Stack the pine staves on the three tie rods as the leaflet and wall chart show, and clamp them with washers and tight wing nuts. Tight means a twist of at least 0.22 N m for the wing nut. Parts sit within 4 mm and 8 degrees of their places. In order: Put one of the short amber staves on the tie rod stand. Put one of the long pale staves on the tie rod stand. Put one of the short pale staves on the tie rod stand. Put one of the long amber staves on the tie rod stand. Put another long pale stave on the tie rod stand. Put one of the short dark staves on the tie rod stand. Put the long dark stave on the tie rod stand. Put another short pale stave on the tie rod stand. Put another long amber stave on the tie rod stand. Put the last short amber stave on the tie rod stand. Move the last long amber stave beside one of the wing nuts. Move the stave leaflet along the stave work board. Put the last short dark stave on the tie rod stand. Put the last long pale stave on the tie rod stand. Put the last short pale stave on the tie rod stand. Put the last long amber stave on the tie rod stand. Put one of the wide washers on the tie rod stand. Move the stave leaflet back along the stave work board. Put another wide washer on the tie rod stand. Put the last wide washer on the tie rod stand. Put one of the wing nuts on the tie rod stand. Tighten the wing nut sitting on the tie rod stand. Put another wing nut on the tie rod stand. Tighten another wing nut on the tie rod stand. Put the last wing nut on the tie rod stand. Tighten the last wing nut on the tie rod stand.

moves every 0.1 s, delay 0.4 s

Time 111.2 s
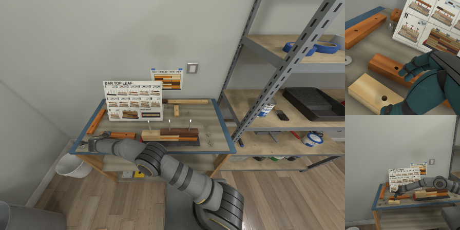C547 R395661341457590504510500600054t512506605i518572605m504573605e486595286 E500547

R500515499500508501500
R500522498500509501500
R500523499
R501521500500503500500
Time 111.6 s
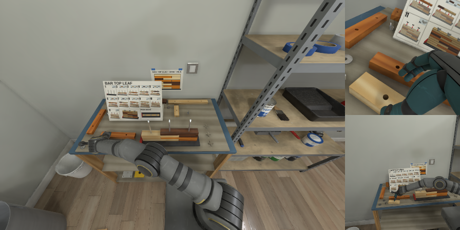C547 R395661341457590504510500600054t512506605i518572605m504573605e485595286 E500547

R501518500
R501512500
hold
hold
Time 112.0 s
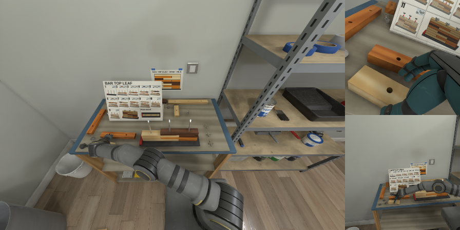C547 R395669340457590508518500598054t512506605i518572605m504573605e483603285 E500547

hold
Rt500506500i500495500m500494500
Rt500511500i500489500m500489500
Rt500512500i500488500m500488500
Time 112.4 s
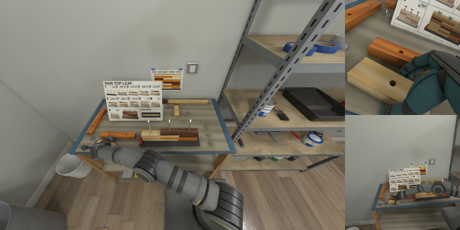C547 R395672340457590508518500598054t512506605i518572605m504573605e482605284 E500547

Rt500511500i500488500m500488500
Rt500499500i500497500m500497500
Rt501508498i500495498m500499499
Rt502518496i499491497m500498498
Rt502524494i499488497m500496498
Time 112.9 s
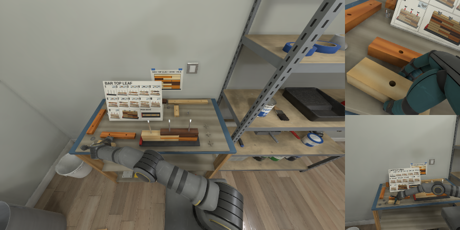C547 R395672340457590508518500598037t512514605i518563606m504564605e482605284 E500547

R501497501t502521495m500495499
R501494501t502522495i500485497m500492499
R501488501t501518496i500487497m500493499
R501483500t501515497i500489498m500494499
R501479500
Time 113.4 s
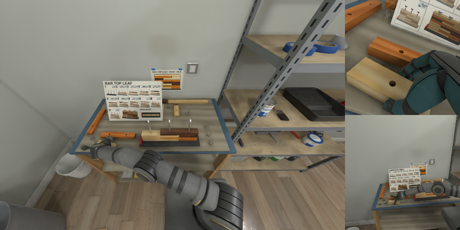C547 R395672340457590508518500598035t513515604i518562605m504563605e482605284 E500547

R501476500
R501480500
R501486500
hold
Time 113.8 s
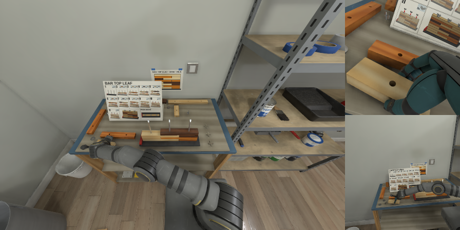C547 R395669340457590508519500598035t513515604i518562605m504563605e483602284 E500547

hold
hold
R501489500
R501481501
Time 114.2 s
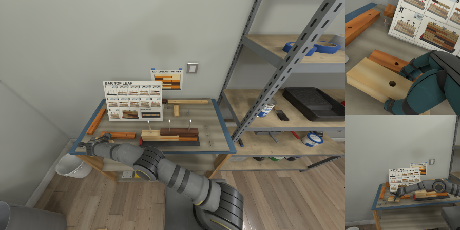C547 R395663340457590508518500598035t513515604i518562605m504563605e483599284 E500547

R501481501
hold
hold
hold
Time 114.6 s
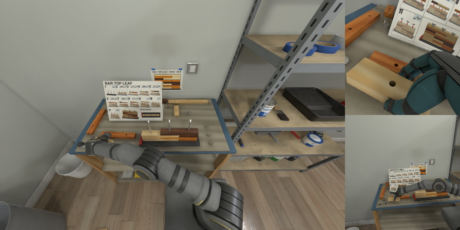C547 R395660340457590508518500598035t513515604i518562605m504563605e484598284 E500547

R502499500
hold
hold
hold
B500502500
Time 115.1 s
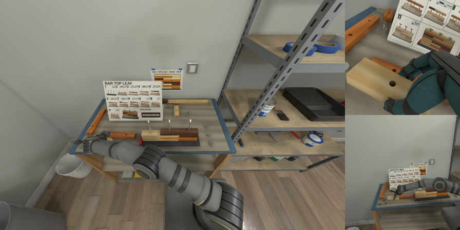C547 R395658340457590508518500598035t513515604i518562605m504563605e484597284 E500547

B501507500
B503515500
B505524500
B506532501
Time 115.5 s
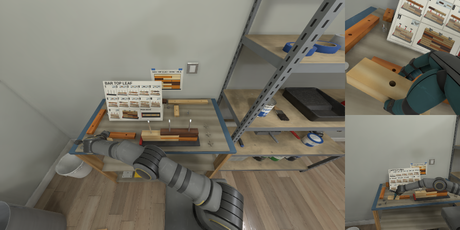C547 R395658340457590508518500598035t513515604i518562605m504563605e484596284 E500547

B507540501
B508547501
B510553500
B511559500
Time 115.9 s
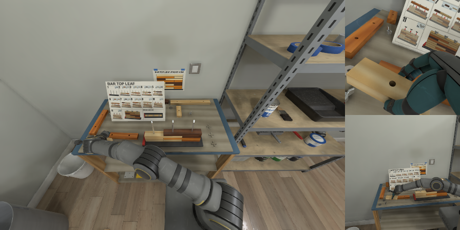C547 R394658340457590508518500598035t513515604i518562605m504563605e485597284 E500547

B512564501
B512568501
B513571501
B513574501
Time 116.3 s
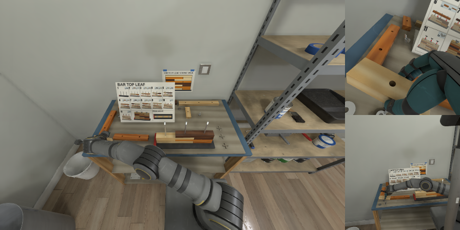C547 R395658340457590508518500598035t513515604i518562605m504563605e487597284 E500547

B514575501
B514575501
B514574501
B513573501
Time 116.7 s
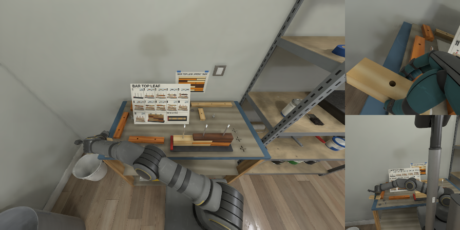C547 R395658340457590508518500598035t513515604i518562605m504563605e488597284 E500547

B513570500
B512566500
B511561501
B510556501
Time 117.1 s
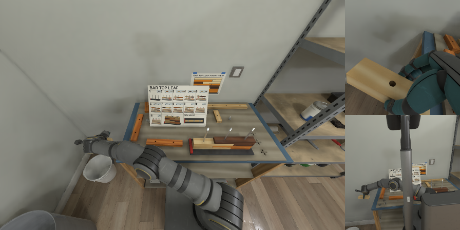C547 R395658340457590508518500598035t513515604i518562605m504563605e484596284 E500547

B509550501
B508544500
B507536500
B505528500
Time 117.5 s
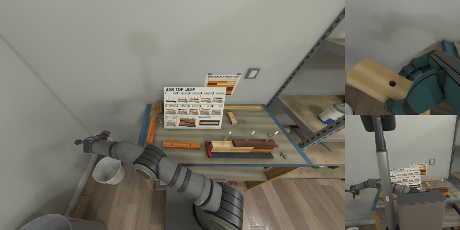C547 R395658340457590508518500598035t513515604i518562605m504563605e485596284 E500547

B504520501
B502511500
hold
hold
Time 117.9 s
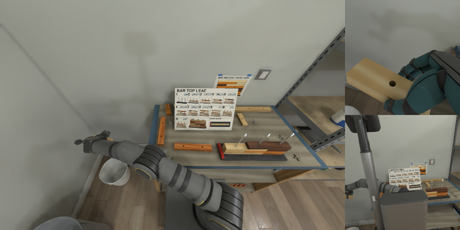C547 R395658340457590508518500598035t513515604i518562605m504563605e485596284 E500547

hold
hold
R512495505
R526489511
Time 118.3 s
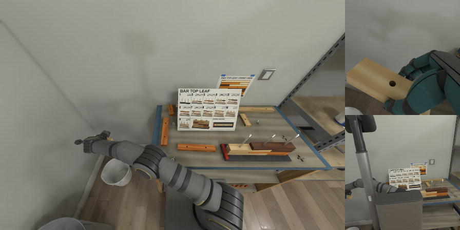C547 R395658340457590508518500598035t513515604i518562605m504563605e484596284 E500547

R543481519
R553478523t502518497i499488498m500493498
R560476525t502520496i499486497
R562476526t503522495i499485497m500492498
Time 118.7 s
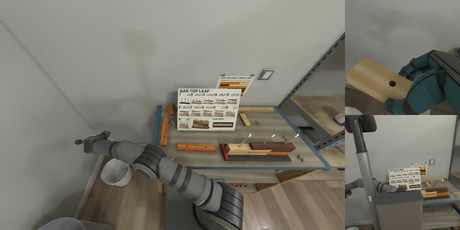C547 R396657341457590508518500598035t513515604i518562605m504563605e485596284 E500547

R563476526
R563476526
R563476526
R563476526
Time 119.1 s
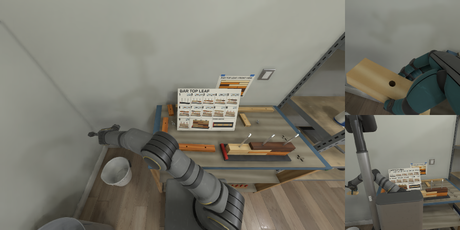C547 R413650348456590508518500598035t513515605i518562605m504563605e494579286 E500547

R563476526
R564476524
R565477522
R566478519t501522494
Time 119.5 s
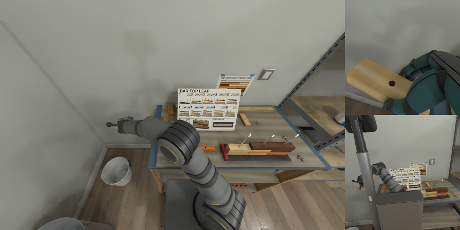C547 R436642358457590508518500598035t513515605i517562606m504562605e509564286 E500547

R566479517
R567479513
R568480510
R569481507
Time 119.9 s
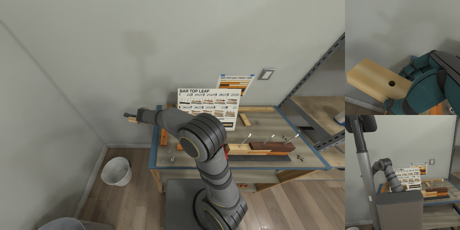C547 R457634366457590508518500598035t513515605i517562606m504562605e522557284 E500547

R569483504
R570484501
R570484498
R571485495
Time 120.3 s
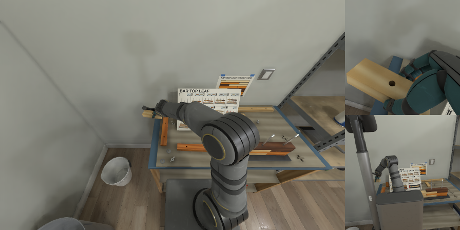C547 R479627370456590508519500598035t513515604i517562606m504562605e533552279 E500547

R570487493
R570488490t500522495
R569488487500498500500
R569489485500496500500
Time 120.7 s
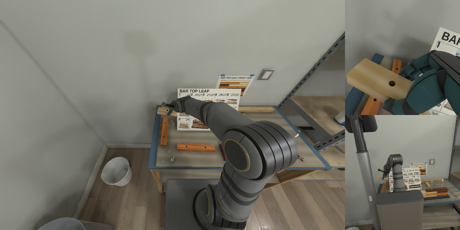C547 R502622369457590508519500598035t513515604i517562606m504562605e540549271 E500547

R568490482500494500500
R568492480500493500500
R567493478500492500500
R567493477501492499500
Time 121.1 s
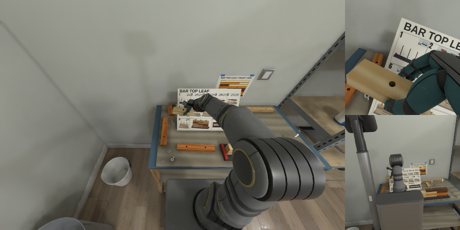C547 R525618366457590508517500598035t512515604i517562606m504562605e540548263 E500547

R567493476500492499500
R567494476500493499500
R566494475500494500500
R566495475500496500500
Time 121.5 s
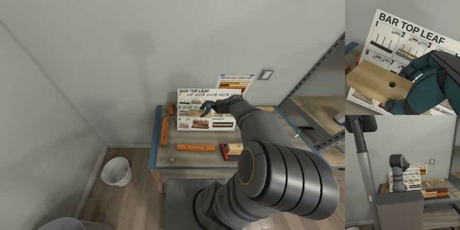C547 R545616359456590505510500599035t511515604i517562606m504562605e541548262 E500547

R566495475
R566496475
R566498475
R564501476t503522494
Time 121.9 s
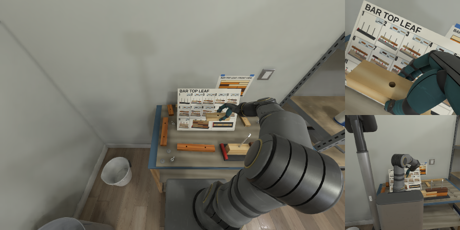C547 R567614351456590502502499600035t511515604i517562606m504562605e545549264 E500547

R555506479e530509512
R543511484
R526510490
hold
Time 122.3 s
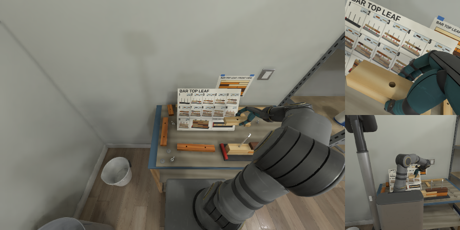C547 R589613343456590502501499600035t511515604i517562606m504562605e552550268 E500547

Rt502519496i500488497m500494498
R501499501t502515498i500490498m500495498
hold
Rt502516497
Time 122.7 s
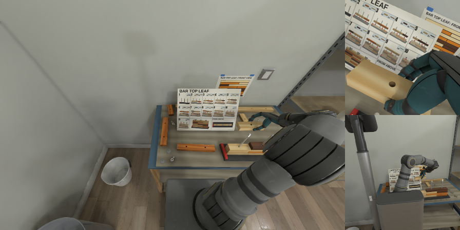C547 R603616337456590501501499600035t512515604i517562606m504562605e561553272 E500547

hold
hold
hold
R499500501
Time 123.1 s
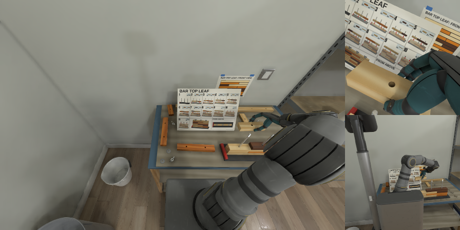C547 R603616337456590501501499600035t512514605i518562606m504562605e562553272 E500547

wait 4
R499501492500499503500
R498504483501499506500
R498507478501499506500
R499509481501499505500
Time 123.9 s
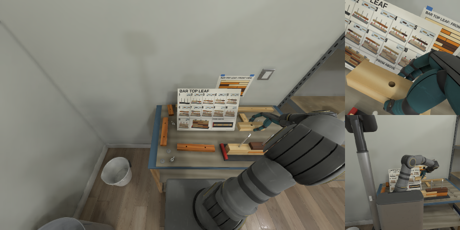C547 R603616338456590501501499600035t512514604i518562606m504562605e562553272 E500547

R499508488
R499507495
R500506499
R500506500499500500500
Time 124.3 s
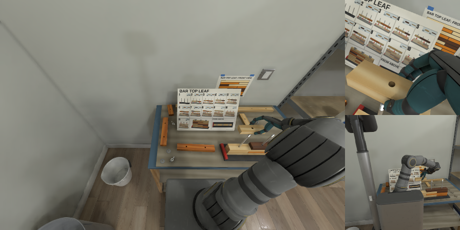C547 R602618332451587502500498600035t512514604i518562606m504562605e562553271 E500547

R500506500
R500506500
hold
R500503501
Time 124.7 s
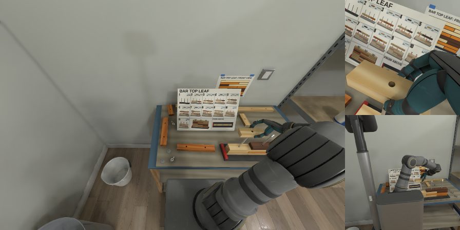C547 R602620330450587502500498600035t512514604i518562606m504562605e563553271 E500547

R500501501
hold
hold
R500502501
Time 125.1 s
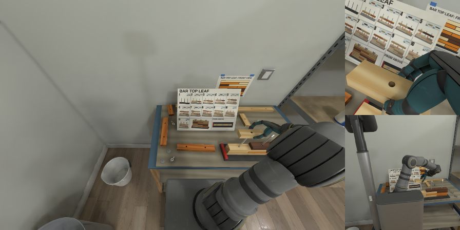C547 R602621330450587501500499600035t512514604i518562606m504562605e563553271 E500547

R500506501
R500509501
R500510500
R500509500
R500509500
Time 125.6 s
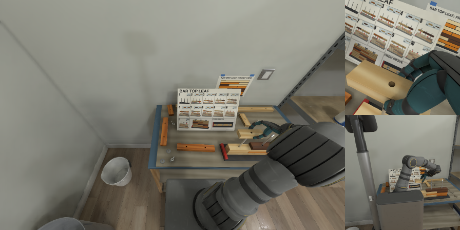C547 R602622330450587501500499600035t512514604i518562606m504562605e563553271 E500547

R500506501499500500500
hold
R500501501
hold
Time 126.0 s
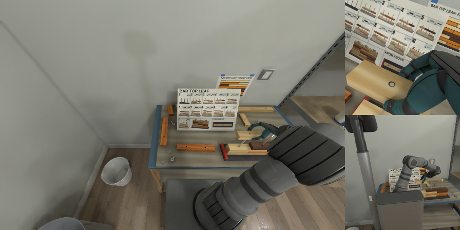C547 R602625330450587501500499600035t512514604i518562606m504562605e564554272 E500547

hold
R500508500
R500517500501501500500
R500528500
R500533501
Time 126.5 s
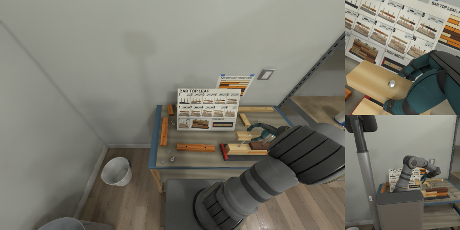C547 R602627330450587500500499600035t512514604i518562606m504562605e565554273 E500547

R500536501
R500535501
R499530500
R498523500
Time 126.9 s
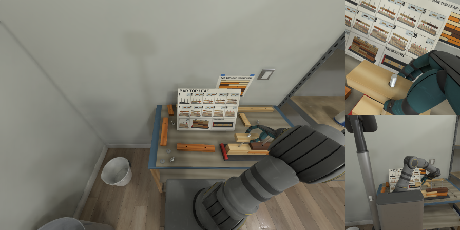C547 R602631330450587501501499600035t512514604i518562606m504562605e566555273 E500547

R498518500
R498515501
R498515501t502518496i500488497
R499515501t503520496i500487497m500494499
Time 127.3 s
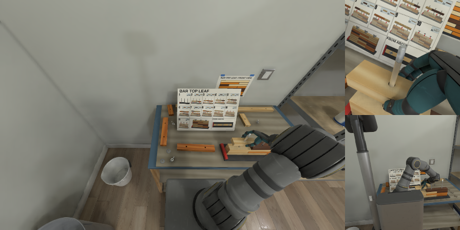C547 R602643330450587502501498600035t512514604i518562606m504562605e571558276 E500547

R499513500t503523494i500486496m500493498
R499511500i499486496
hold
Rt504522495
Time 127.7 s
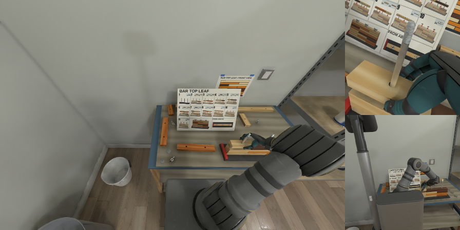C547 R602649330450587502501498600035t512515604i518562606m504562605e573560277 E500547

hold
hold
Rt501511498i500493498m500496499
R498500501t499500500i500500501m500500501
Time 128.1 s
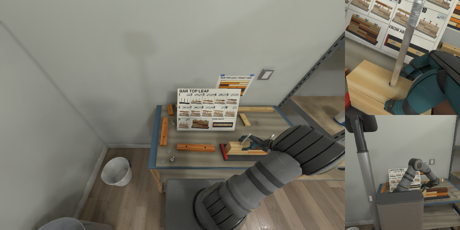C547 R602653330450587502501498600035t512515604i518562605m504563605e575561278 E500547

Rt500499500i500501500m500501500
Rt500499500i500501500m500502500
Rt500499500i500502500m500502500
Rt500498500i500503500m500503500
Rt501492500i500509500m500508500
Rt501493500m500507500
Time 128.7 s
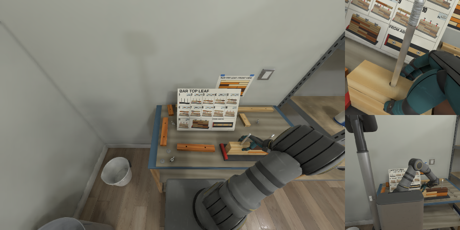C547 R601653330450587502501499600038t512513604i518563606m504564605e575561278 E500547

Rt501495500i500505500
hold
R500492500
R500479500
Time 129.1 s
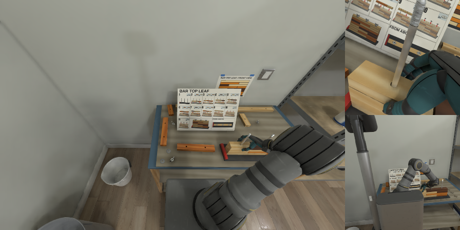C547 R601653330450587502501498600048t512509604i518569606m504569605e575561278 E500547

R500461501500499499500
R500446501500498499500
R497436502500495498500
R493432502500490497500
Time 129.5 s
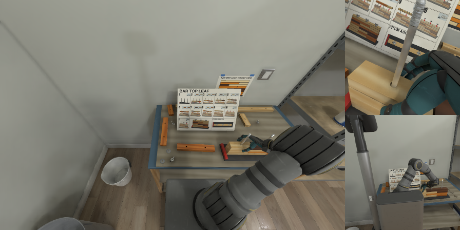C547 R601652330450587502501498600054t513506604i518572606m504572605e575561278 E500547

R483435505500485496500
R469443509500481495500
R454461513500479494500
R443483516501477493500
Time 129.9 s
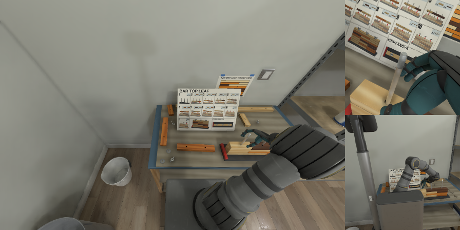C547 R601637330451587501499498600054t513506604i518572606m504572605e568556275 E500547

R437505518502475492500
R437521518503474492500
R437530517504473492500
R438533516504473493500
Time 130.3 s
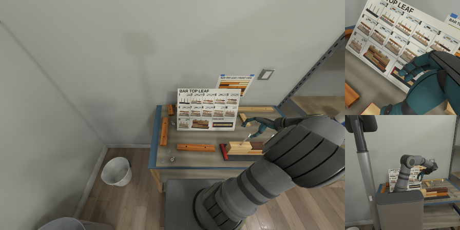C547 R593617332458590492480499598054t513506604i518572606m504572605e559552271 E500547

R438533517505472493500
R438532517506472493500
R438531518507472493500
R438529519507472494500
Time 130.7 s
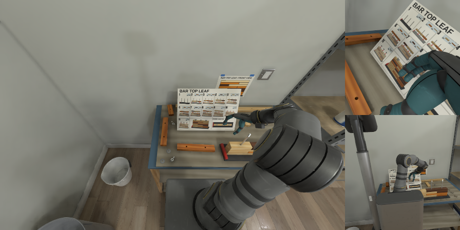C547 R570623338472594484449499586054t513506604i518572606m504572605e552550271 E500547

R437527520507472495500
R436524521508473495500
R436521523508474496500
R435517524508475497500
